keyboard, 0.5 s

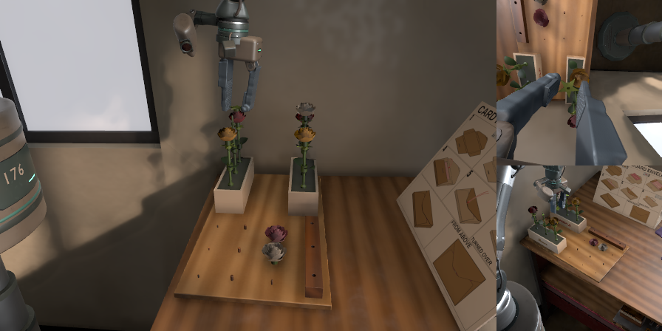R -50 204 780, -11 99 3, -93 -12 33, 33. Base. Camera 1302, -2 41 91, 100 4 0

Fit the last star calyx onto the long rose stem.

> a14 f20 w69 q27 x5
